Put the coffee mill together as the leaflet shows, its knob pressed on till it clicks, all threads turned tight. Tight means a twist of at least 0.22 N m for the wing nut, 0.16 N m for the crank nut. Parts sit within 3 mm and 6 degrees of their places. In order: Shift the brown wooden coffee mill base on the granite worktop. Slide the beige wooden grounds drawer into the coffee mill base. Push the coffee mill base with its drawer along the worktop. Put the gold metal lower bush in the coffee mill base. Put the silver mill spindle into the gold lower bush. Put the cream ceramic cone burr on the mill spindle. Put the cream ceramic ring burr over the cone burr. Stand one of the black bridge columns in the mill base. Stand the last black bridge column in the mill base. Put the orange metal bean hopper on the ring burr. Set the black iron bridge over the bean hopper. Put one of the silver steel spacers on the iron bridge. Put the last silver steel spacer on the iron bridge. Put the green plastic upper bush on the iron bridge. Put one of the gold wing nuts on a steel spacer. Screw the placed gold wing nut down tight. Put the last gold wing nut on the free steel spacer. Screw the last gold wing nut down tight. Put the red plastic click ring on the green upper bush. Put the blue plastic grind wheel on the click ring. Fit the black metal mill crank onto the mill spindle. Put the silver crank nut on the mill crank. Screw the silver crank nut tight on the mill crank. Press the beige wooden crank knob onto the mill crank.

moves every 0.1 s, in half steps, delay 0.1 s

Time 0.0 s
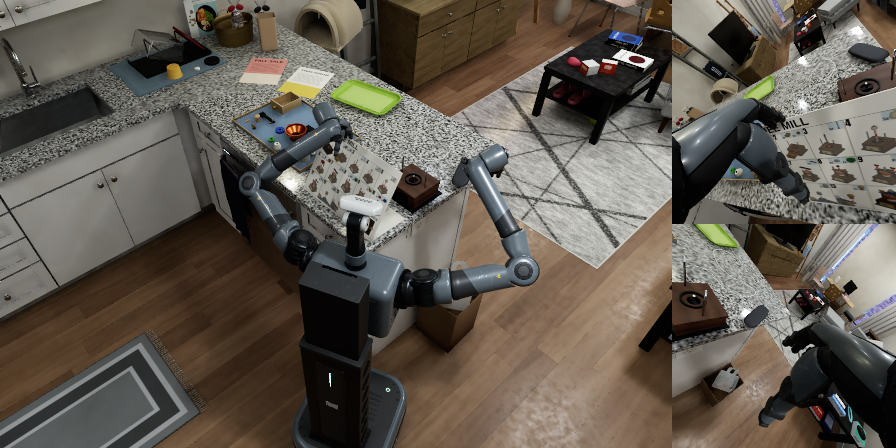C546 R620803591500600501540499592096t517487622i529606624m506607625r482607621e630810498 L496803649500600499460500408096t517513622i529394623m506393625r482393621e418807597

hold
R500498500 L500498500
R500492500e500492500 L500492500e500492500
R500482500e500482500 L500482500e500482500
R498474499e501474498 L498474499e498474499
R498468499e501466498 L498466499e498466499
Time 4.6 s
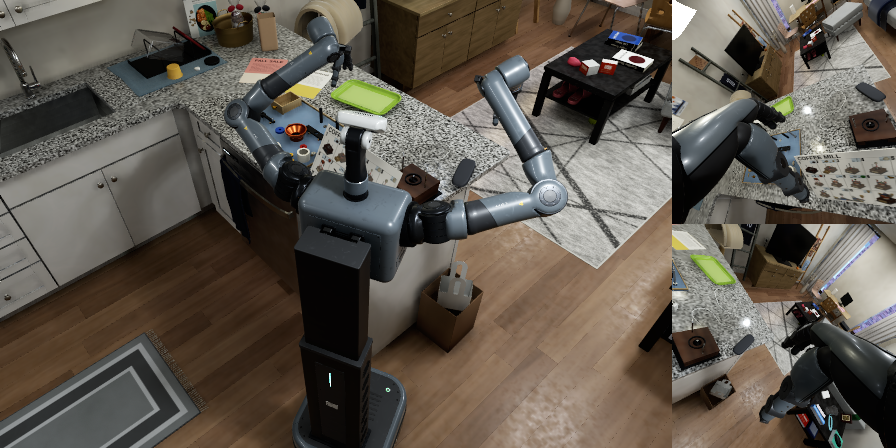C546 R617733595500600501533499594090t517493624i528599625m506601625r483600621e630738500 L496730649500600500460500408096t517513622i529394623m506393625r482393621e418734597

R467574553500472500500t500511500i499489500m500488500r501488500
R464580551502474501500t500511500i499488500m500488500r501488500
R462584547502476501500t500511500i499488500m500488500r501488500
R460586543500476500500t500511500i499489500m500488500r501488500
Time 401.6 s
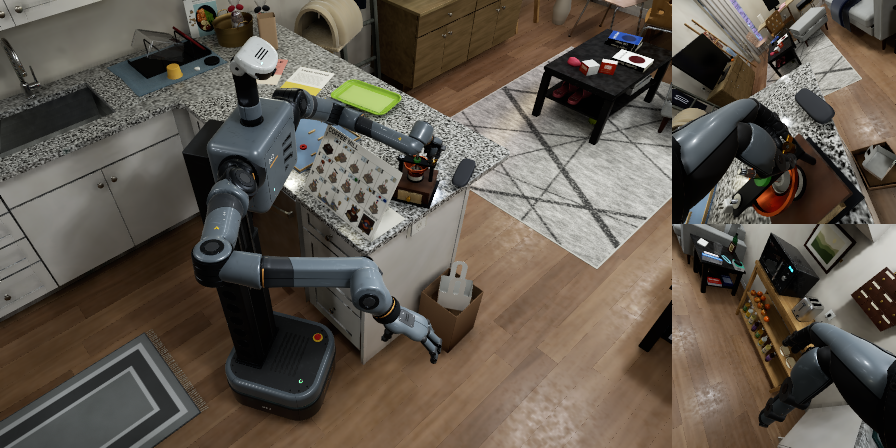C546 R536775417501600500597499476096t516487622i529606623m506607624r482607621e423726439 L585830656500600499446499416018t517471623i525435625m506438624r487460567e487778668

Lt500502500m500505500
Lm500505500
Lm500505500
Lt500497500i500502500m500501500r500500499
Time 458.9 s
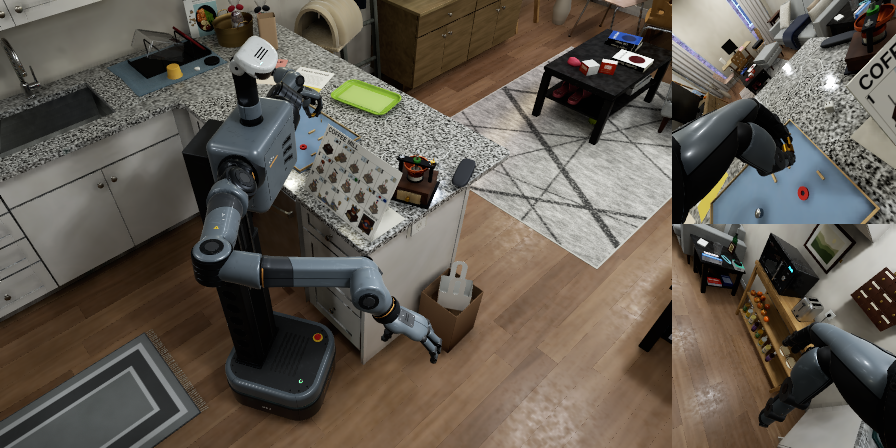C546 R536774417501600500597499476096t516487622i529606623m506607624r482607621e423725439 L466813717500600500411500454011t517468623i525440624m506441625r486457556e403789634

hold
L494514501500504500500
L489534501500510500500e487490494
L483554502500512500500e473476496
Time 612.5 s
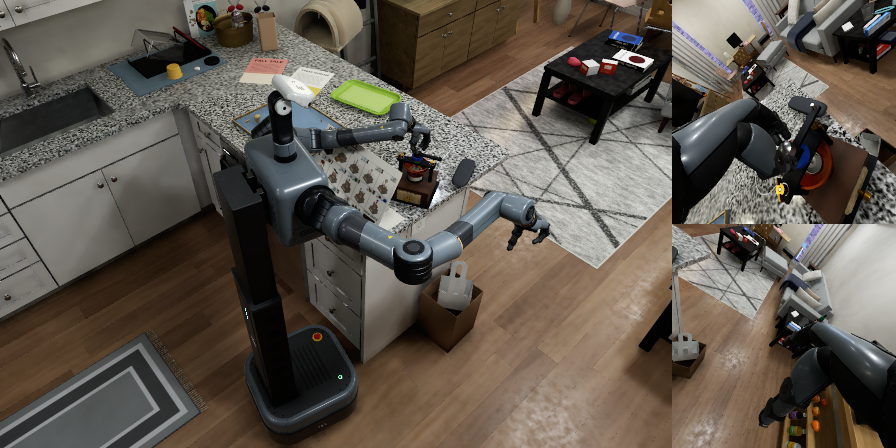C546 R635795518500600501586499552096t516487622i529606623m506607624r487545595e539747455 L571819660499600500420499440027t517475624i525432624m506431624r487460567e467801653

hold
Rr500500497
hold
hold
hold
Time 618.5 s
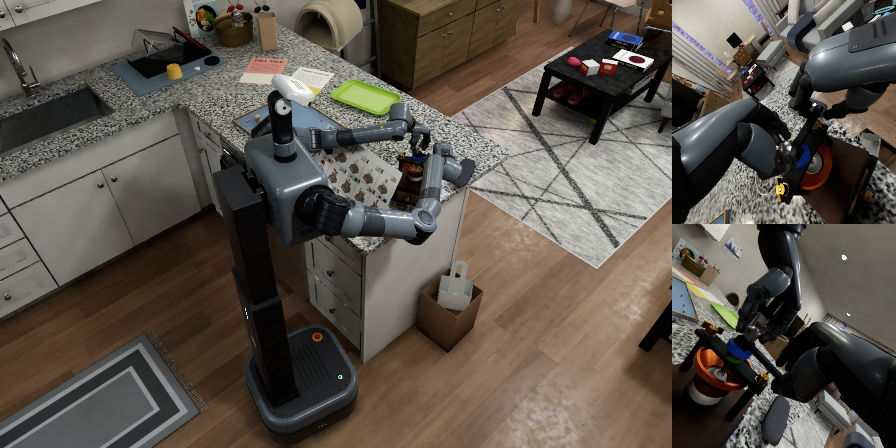C546 R589821651504582558505442581018t517528623i525561624m506564625r487540567e552786523 L571819660499600500420499440027t517475624i525432624m506431624r487460567e467801653

Rt500504500i500496500m500495500
Rt500504500i499495500m500495500
Rt500504500i500495500m500495500
Rt500501500i500499500m500499500
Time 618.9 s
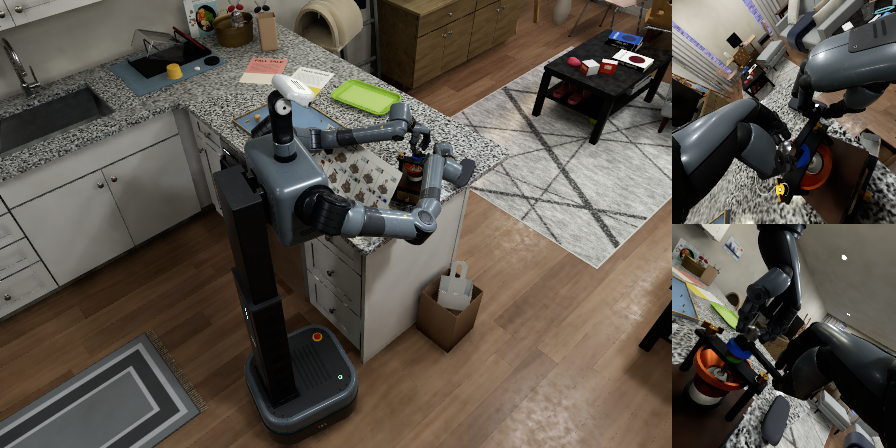C546 R589821651504582558505442581009t517532624i524556625m506558625r487540567e552786523 L571819660499600500420499440027t517475624i525432624m506431624r487460567e467801653

Rt500506498i500498499m500497498r500500499
Rt501512496i500496498m500494496r500500497
Rt501515495i500495497m500492495
Rt501512496m500492496r500500497
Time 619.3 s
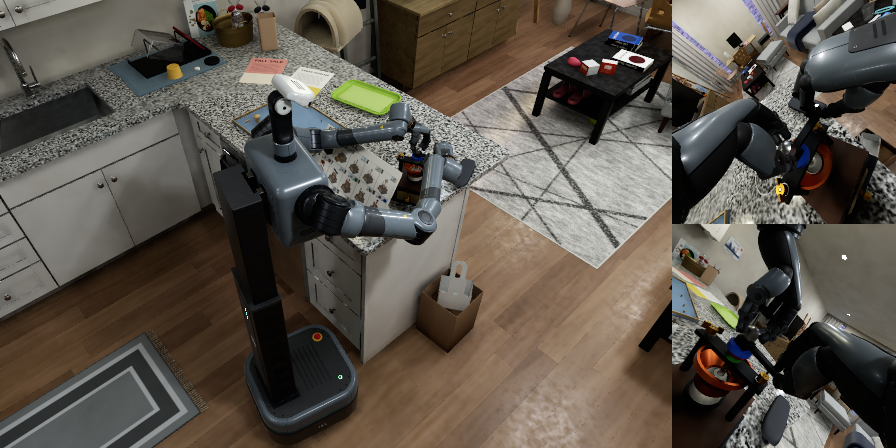C546 R589821651504582558505442582004t517534623i524552624m506557625r487540566e552786523 L571819660499600500420499440027t517475624i525432624m506431624r487460567e467801653

Ri500497499m500490496r500500497
Rr500500497
Rr500500497
Ri500497499m500490495r500500497
L500500500500496500500
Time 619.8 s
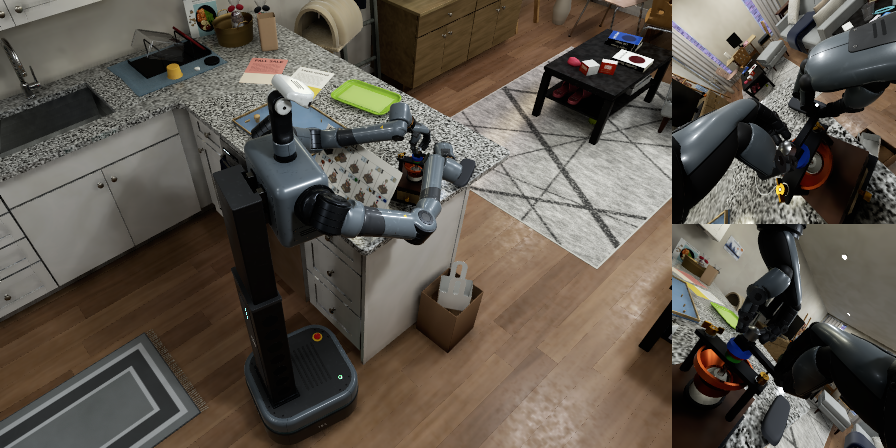C546 R589821651504582557505442582000t518537622i524550623m506557625r487540560e552786523 L571819660499600500420499440027t517475624i525432624m506431624r487460567e467801653

Rt500510497i500497499r500501498 L500500500500476500500
L498500499502456501500
L500500497503448500500
Ri500497499m500489495r500501499 L501500498501450498500i500499500
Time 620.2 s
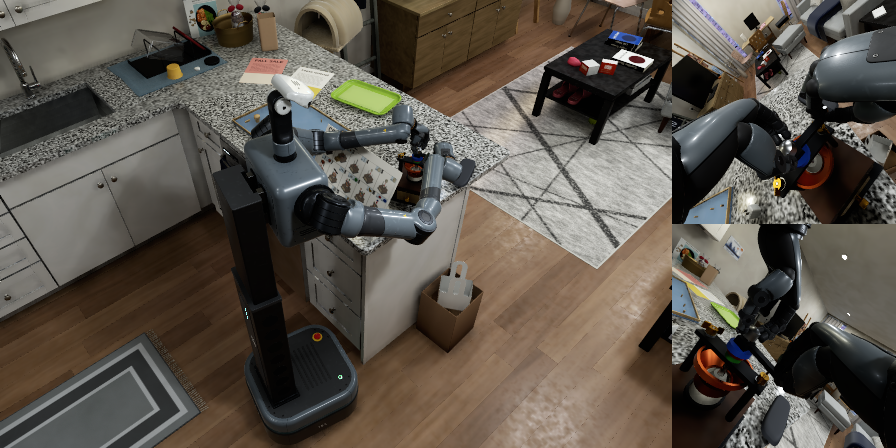C546 R589821651504582557505442582000t517537622i524549623m506557625r487541558e552786523 L571819660499600500435499424027t517475624i525432624m506431624r487460567e470801651

L502498501500470500500t500495499i500501500m500501500r500500499
L500500503500490500500t500499500i500501500r500500501
Ri500496498r500501499 Lt500497499r500500499
Lt500502500r500500501
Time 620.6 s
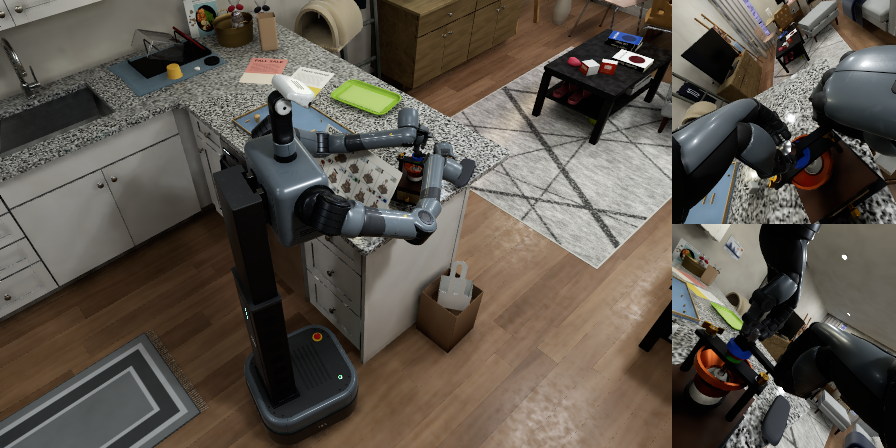C546 R589821651504582557505442582000t517537622i524549623m506557625r487542557e552786523 L571819660499600500451500413024t517473623i525433624m506432624r487460567e474801647

Li500502500m500502500
Li500504500m500504500
Lm500504500
Li500504500m500504500
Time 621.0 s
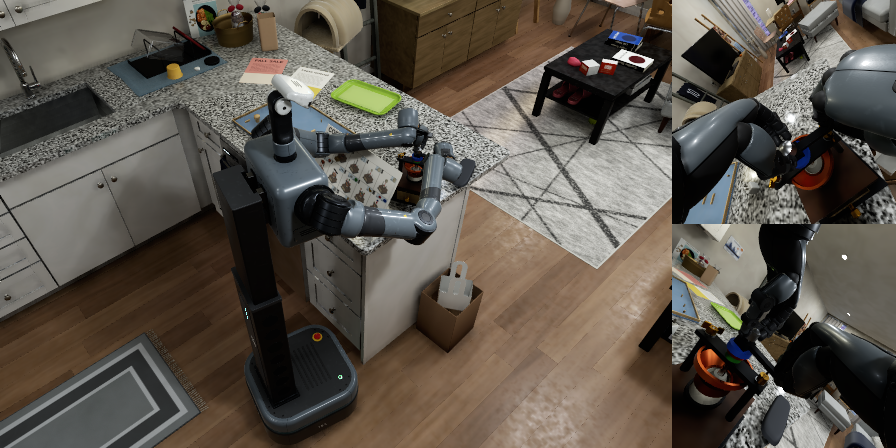C546 R589821651504582557505442582000t517537622i524549623m506557625r486543556e552786523 L571819661499600500451500413023t517474623i525435624m506435624r487460567e474801647

Ri500497499m500488494 Lt500495500i500501500m500501500r500500499
Lt501489498i500504499m500502499r500500497
L500500500500508500500t501491498i500503499
L502500501498546499500t501492498i500506498m500503499r500500497
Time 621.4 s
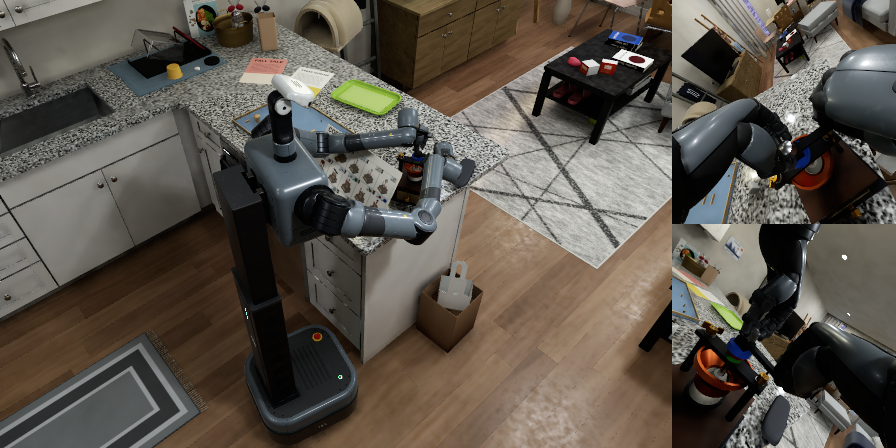C546 R589821651504582557505442582000t517537622i524549623m506557625r486543556e552786523 L571819660499600500450500413018t517472623i525436625m506437624r487460565e474801647

L502500501498586499500t501491498i499507498m500504499r500500497e445496546
Re504494498 L499500502500604500500t501489497m500505498r500500497
L499500502500608500500t501486497i499507498m500506498r500500497
L502498501498608499500t501485496i499508498r500500497
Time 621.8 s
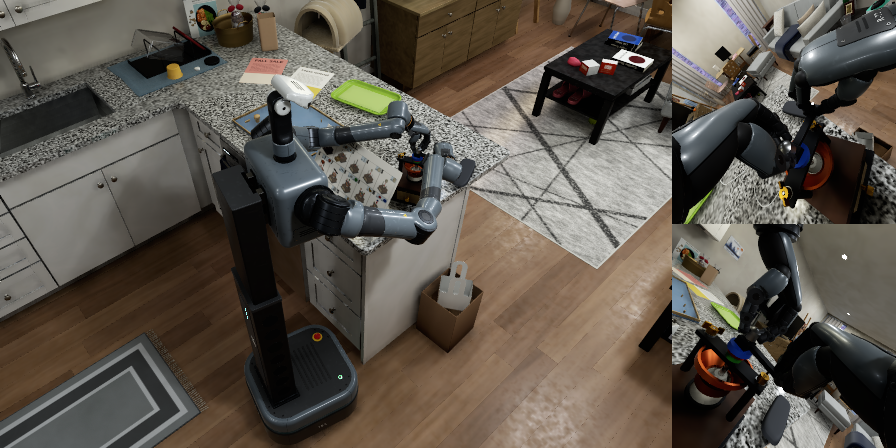C546 R589821651504582557505443582000t517537622i524549623m506557625r486543556e553785522 L571819661499600500408499460017t518471623i525437624m506438624r487459562e465800655

L503498500498608499500t501483495i499509497m500507497
L501498498498608499500i499510497m500508497r500499497
L500498500497608500500
L503498500497610500500m500507497
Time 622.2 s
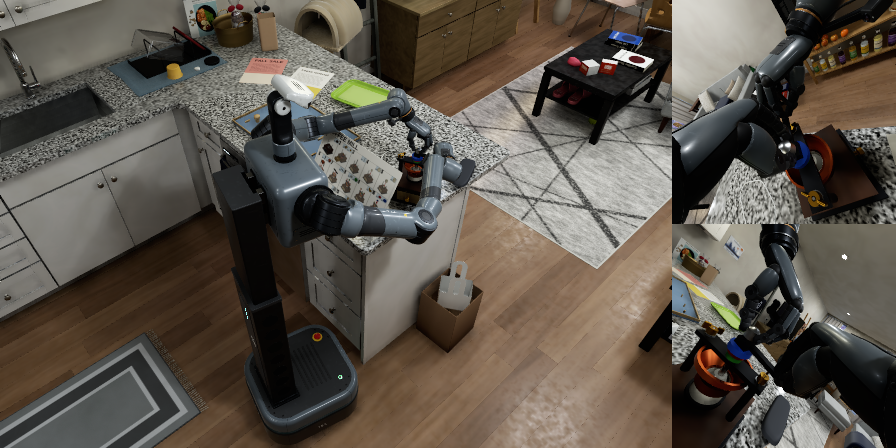C546 R589821651504582557505442582000t517537622i524549623m506557625r486543556e553785522 L571819661499600501408499539016t518470623i525437624m506438624r487459558e464793661

L504498498498608499500t500487496i499507498m500506498r500499499
L503498497498598499500t500495499i500502499m500502499r500500501
L503498497499588502500t500501500i500499500m500499500
L503498497499554502500t500501500i500499500m500498500
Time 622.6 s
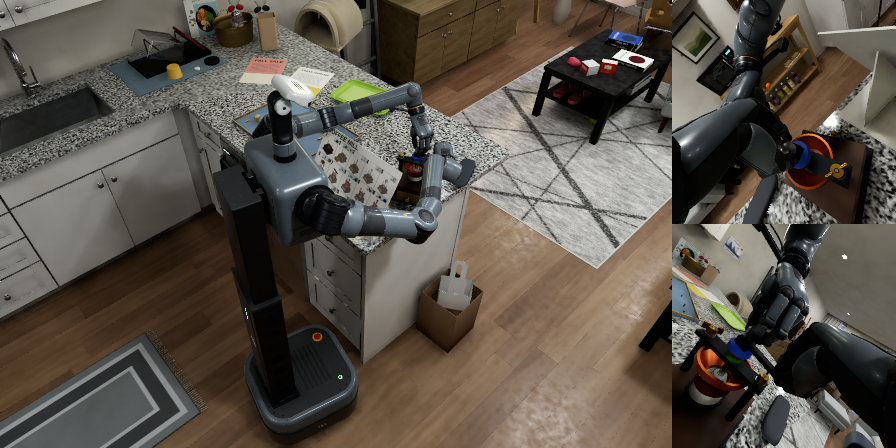C546 R589821651504582557505443582000t517537622i524549623m506557625r486543556e553785522 L571819661500600500461500592017t518471623i525437624m506438624r487458558e480780658

L501498496500486500500t500502500i500499500m500497500
L498498499500434500500i500498500
L495498503500410500500
L497500503500398500500
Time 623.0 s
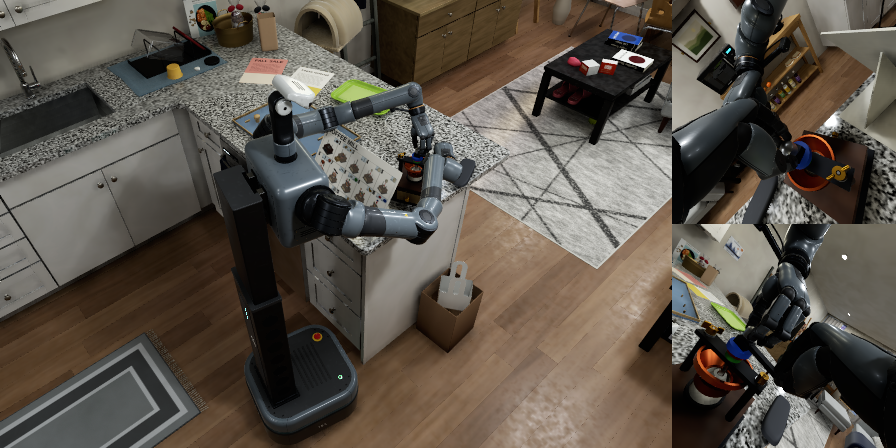C546 R589821651504582557505442582000t517537622i524549623m506557625r486543556e553785523 L572819661500600500445499584023t517474624i525435624m506436624r487458558e480780658

L501500498500394500500t500499500
Rt500510497m500487493 L503500497501394498500
L501500498501394498500e461542491
L500500500500392497500
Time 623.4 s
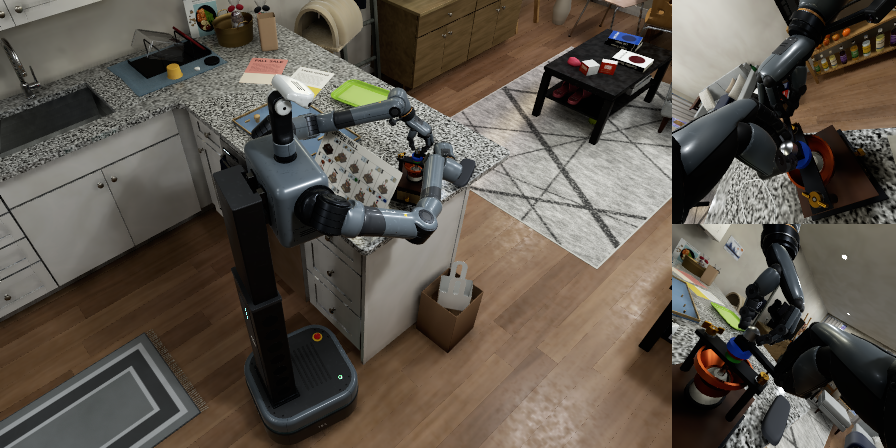C546 R589821651504582557505442582000t517537622i524549623m506557625r486543556e553785522 L571819661499600500402499519023t517474624i525434624m506435624r487458558e463791662

L501502498501392498500
L501502498500392500500t499500500i500501500m500500501r500501507
L503502500500392500500i500504500m500503501r500501508
L503502500502394501500r500501507
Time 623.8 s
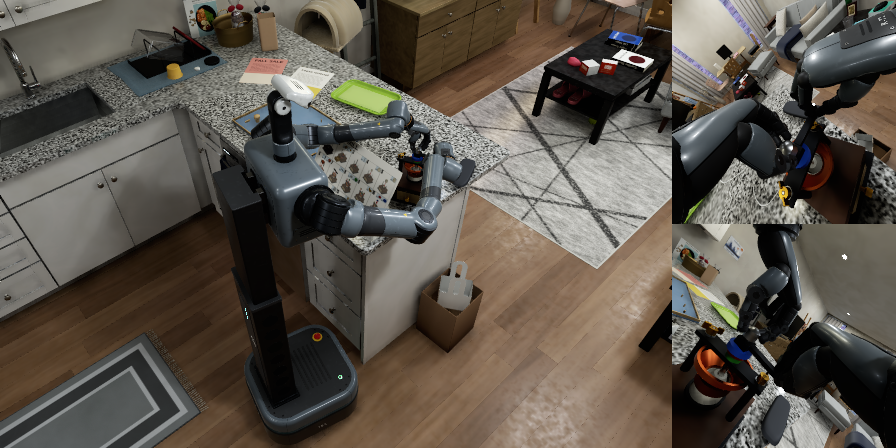C546 R589821651504582557505442582000t517537623i524549623m506556625r486543556e553785522 L571819661500600499419500441022t517474624i525434624m506435624r487459562e464799657

L501502498503430503500t500496499i500500499m500501499
Lt501488498i500502499m500502498r500500499
L499502502502530501500t502482495i500505498m500506497r500500497
L499500502500580500500t502481495i499507498m500508497
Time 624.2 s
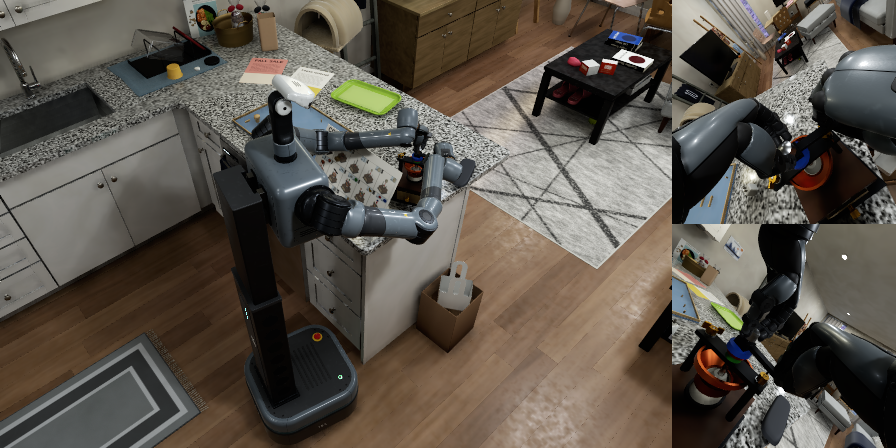C546 R589821651504582557505442582000t517537623i524549623m506556625r486543556e553785523 L572819660500600500447500415018t516471623i525436624m506437624r487460566e473800650

L497500503500604500500i499509498m500509497r500500497
L500500503502608501500r500500497
L502500501500608500500r500500497
L502500501499608502500m500509496r500500497
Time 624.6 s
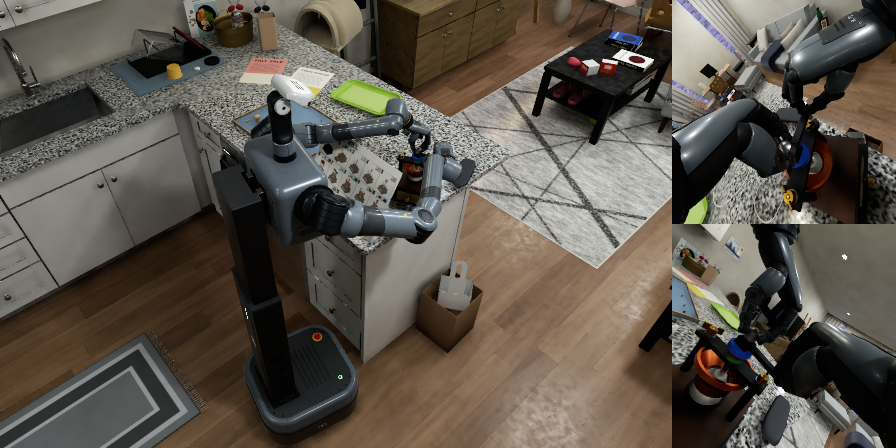C546 R589821651504582557505443582000t517537623i524549623m506556625r486543556e553785522 L571819660499600501403500475016t517470623i525437624m506437624r487460562e463798658

L502500501499608502500
L502500501498610499500r500499497
L502500501498610499500
L503500500497608500500t500486496i500507498m500507497
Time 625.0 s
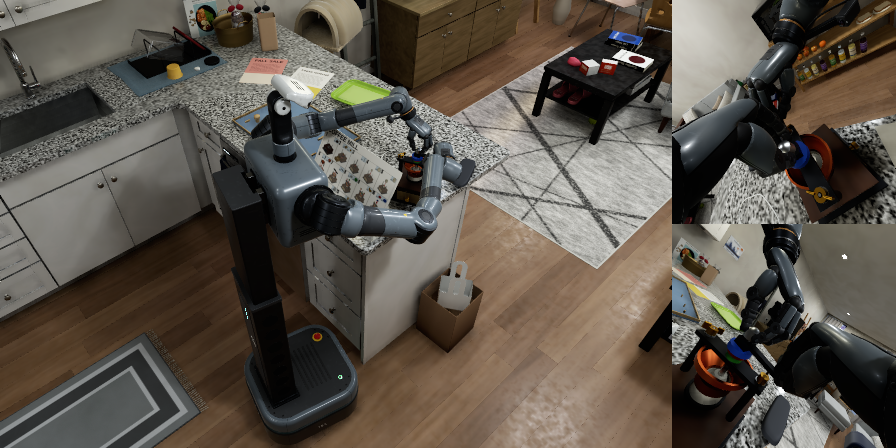C546 R589821651504582557505443582000t517537623i524549623m506556625r486543556e553785522 L571819661500600501416499554016t517470623i525437624m506437624r487459558e465789662

L503498497497600500500t500494498i500503499m500503499r500500501
L503498497497590500500t500501500i500499500m500499500r500501502
L503498497498566499500t500501500
L503498497500502500500t500501500i500498500m500498500
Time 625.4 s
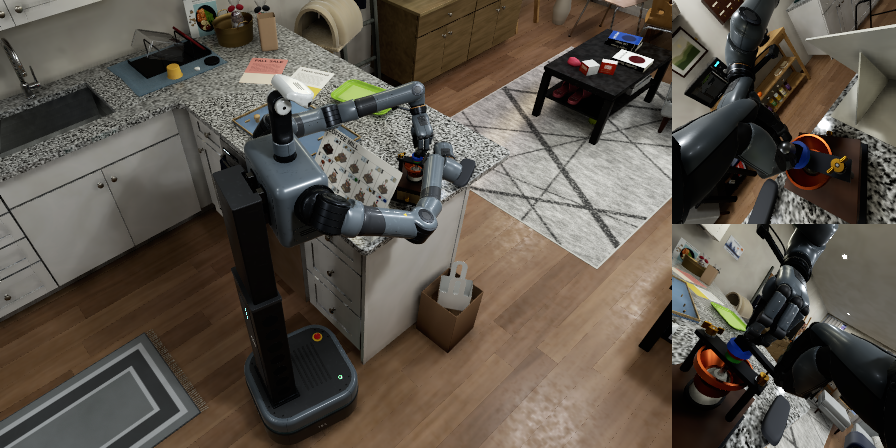C546 R589821651504582557505443582000t517537623i524549623m506556625r486543556e553784522 L571819661500600500471500596019t518472623i525436624m506437624r487460559e484777656

L501500498500444500500t500501500i500498500m500497500
L496500502500414500500m500498500
L496500502500400500500
Rt500509497m500487492 L500500500500394500500
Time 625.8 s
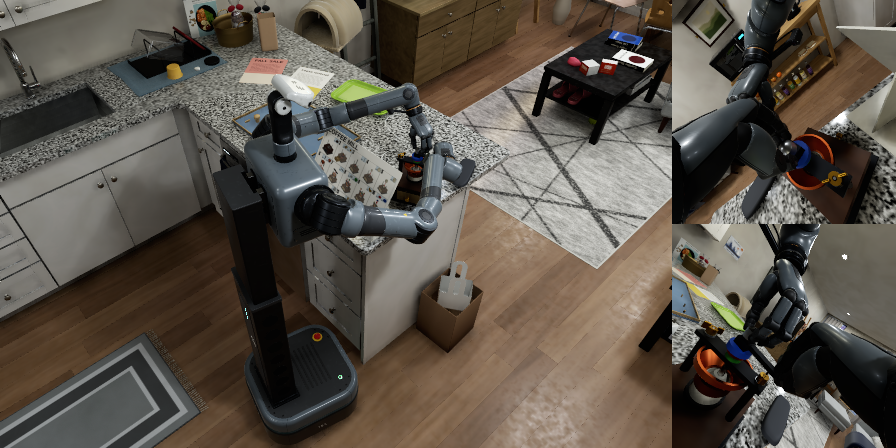C546 R589821651504582557505443582000t517537623i524549623m506556625r486543556e553785523 L571819661499600501433499574023t518474624i525434624m506434624r487460559e476783660

L501500498498394499500
L501500498500392497500
L501500498501392498500m500499500
L502500501500392500500r500500501
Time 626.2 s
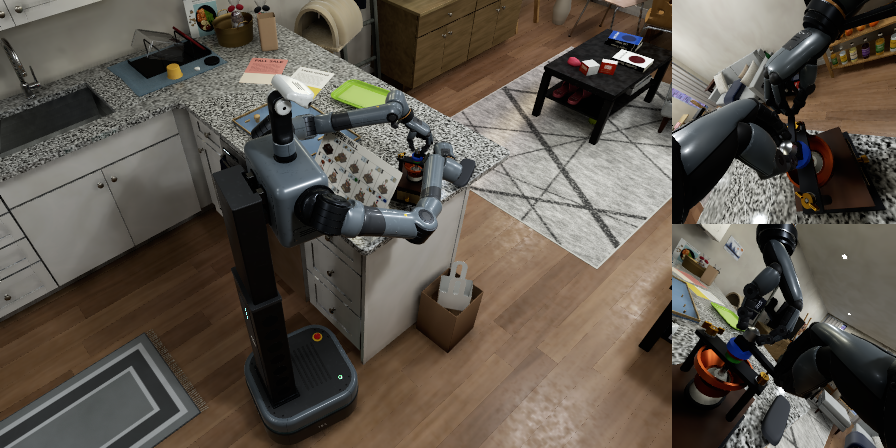C546 R589821651504582557505443582000t517537623i524549623m506556625r486543556e553785522 L571819661500600500400500502023t518474624i525434624m506434624r487460559e461792663

L503502500500392500500t499499500r500500505
L503502500502392501500t499495500i500504500m500504500r500500507
L501502498502392501500
L501502498502420501500t501500500
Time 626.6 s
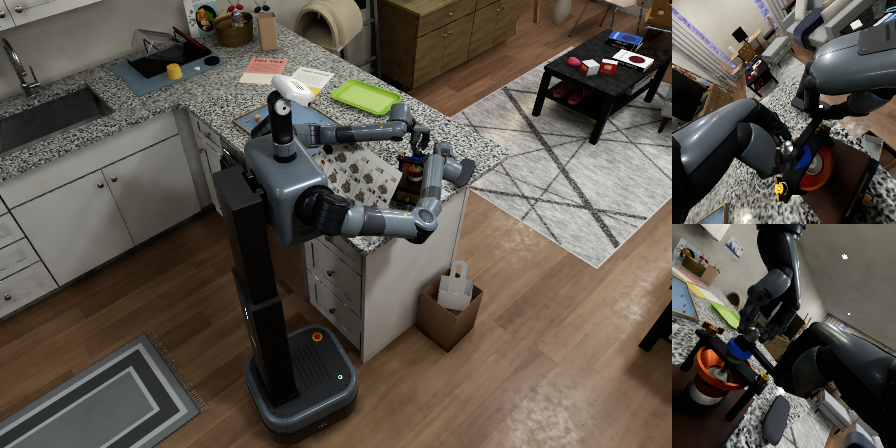C546 R589821651504582557505443582000t517537623i524548623m506556625r486543556e553784523 L571819661500600499430499428021t516473624i525435625m506435624r487460565e466798656

L500502500503466503500t501495499m500500499
L499502502502520501500t502487496i500504498m500503498r500500498
L497502503502572501500t502481495i500506498m500505498r500500497
L499502504502600501500t502482495i499507498m500506498
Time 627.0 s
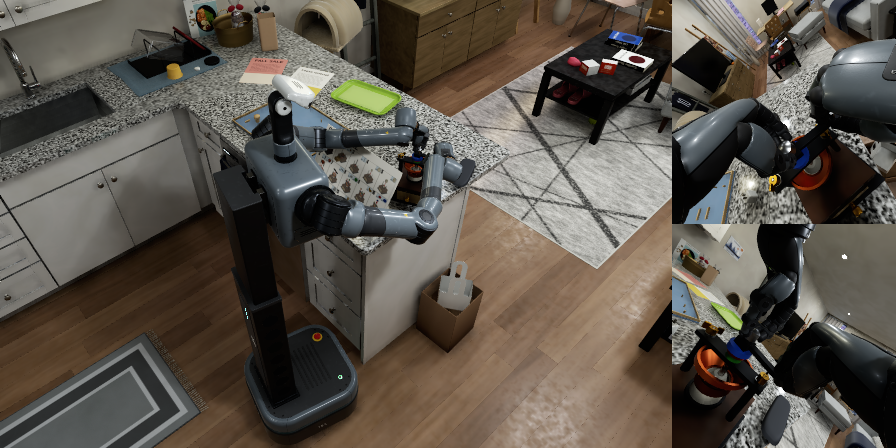C546 R589821651504582557505442582000t517537623i524549623m506556625r486543556e553785523 L572819660500600500437500422018t517471623i525437624m506437623r487460565e471799652

L500500503499608502500t501482494i499509497m500507497r500500497e448476545
L502500501499608502500r500500497
L503500503500608500500r500500497
L502500501498610499500t501483495r500500497
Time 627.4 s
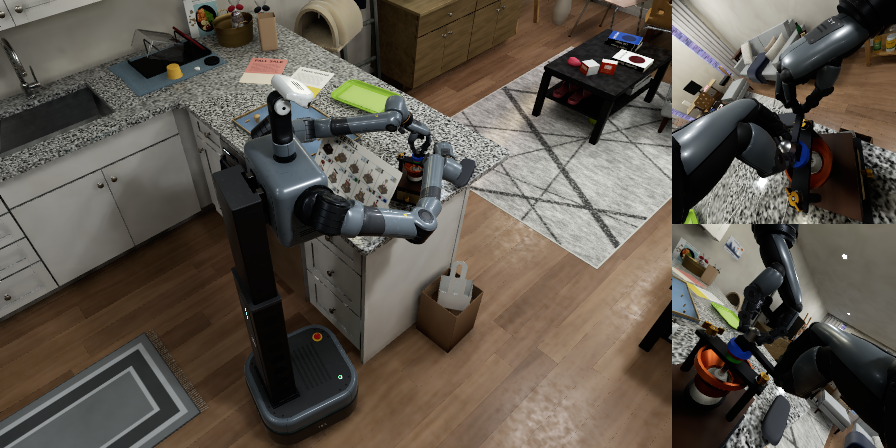C546 R589821651504582557505443582000t517537623i524548623m506556625r486543556e553785522 L571820660499600501400499491016t517469623i525436624m506437623r487460562e461794661

L502500501497610500500
L502500501497608500500m500507498r500499497
L503500500498608499500t502484495m500506498
L504498498498602499500t501492498i500504499m500503499r500500499
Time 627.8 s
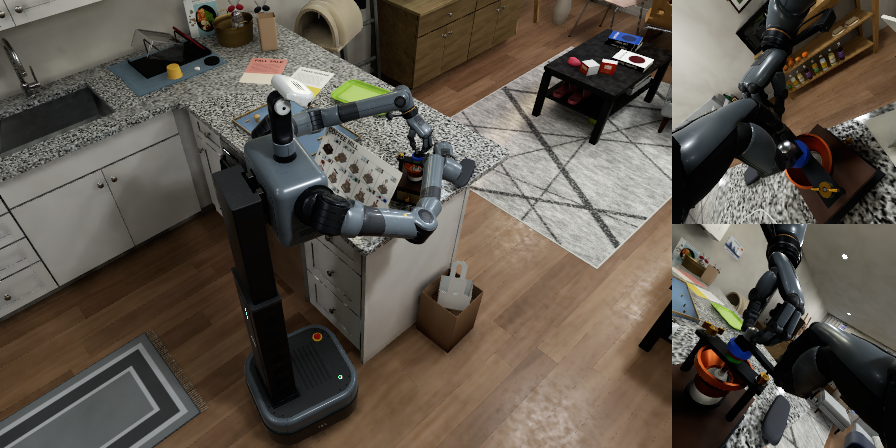C546 R589821651504582557505443582000t517537623i524548623m506556625r486543556e553785522 L571820661499600501425499567016t516469623i525436624m506437623r487459558e468785663

L503500497497594500500t500501500i500499500m500500499r500501502
L503500497497582500500m500499500
L501498496500550500500t500501500i500499500m500498500
Lt500501500i500499500m500498500
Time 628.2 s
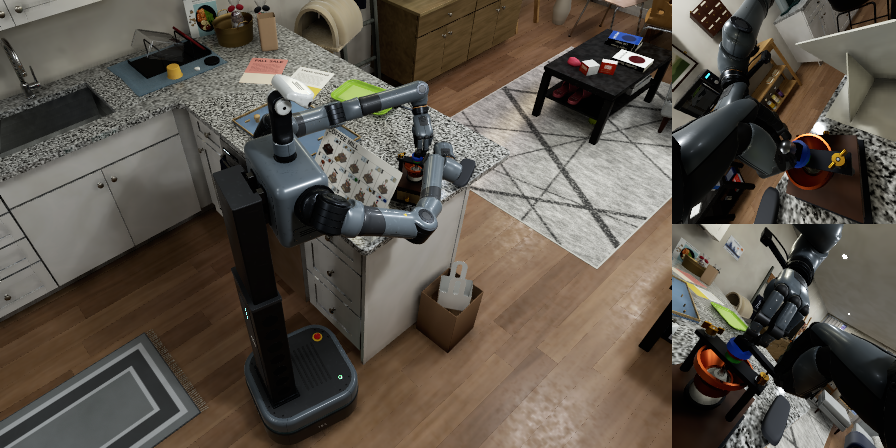C546 R589821651504582557505443582000t517537623i524548623m506556625r486543556e553785522 L572820661500600500480500598020t517472623i525435624m506436623r487460559e488773654

Lm500499500
Li500500499
Li500501500
L501500498499494502500
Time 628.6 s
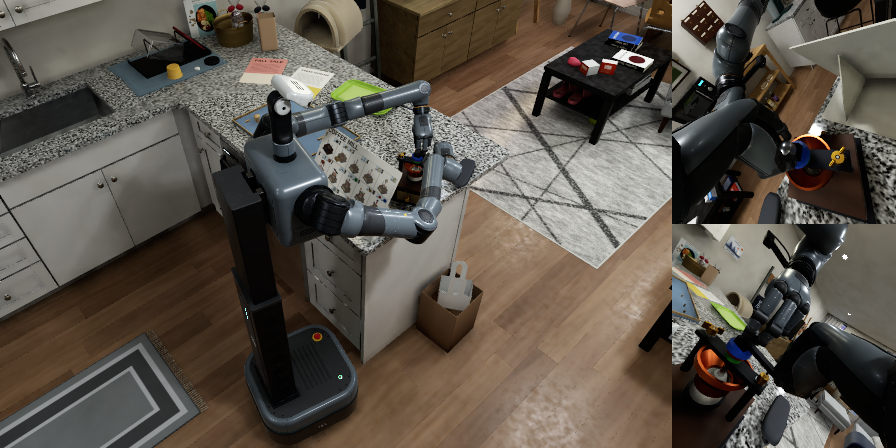C546 R589821651504582557505443582000t517537623i524548623m506556625r486543556e553785522 L571819661500600500483500599022t517473623i525434624m506435623r487460560e490772653

L503500500500466500500
L500500503500434500500
L496500502500416500500t499498499
L499500502500404500500
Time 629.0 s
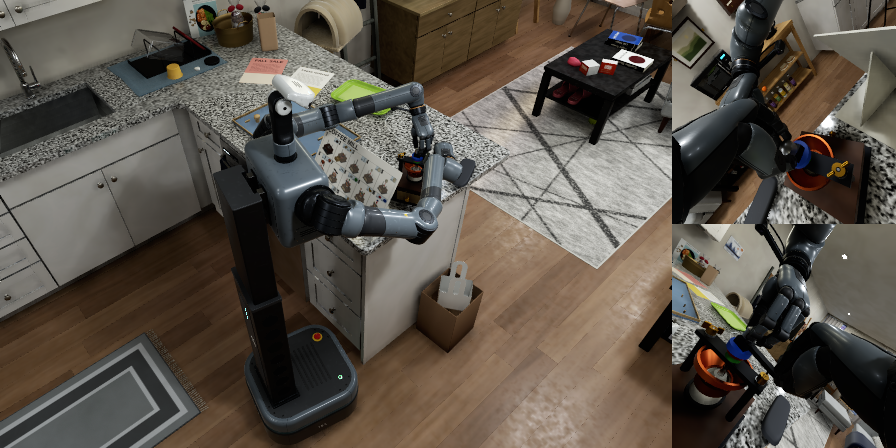C546 R589821651504582557505443582000t517537623i524548623m506556625r486543556e553785523 L571819661499600500451499587022t517473623i525434624m506435623r487460560e482778658

L500500500500396497500t500499500
L500500500500392497500
L500500500500392500500
L501500498500392500500
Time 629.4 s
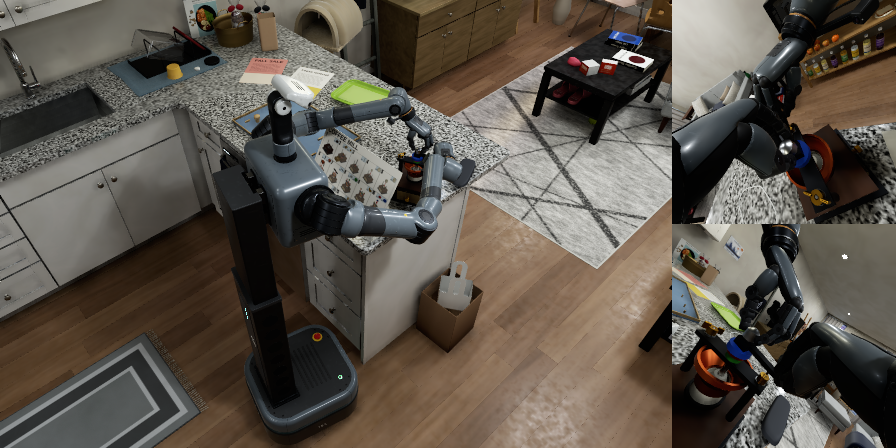C546 R589821651504582557505443582000t517537623i524548623m506556625r486543556e553785522 L571819661499600500403499526021t516472623i525434624m506435623r487460560e463788664

L503502500501392498500i500501499
L502502501501392498500
L503500500501392498500t501500500i500499500m500502501r500500507
L503500500502392501500i500497501
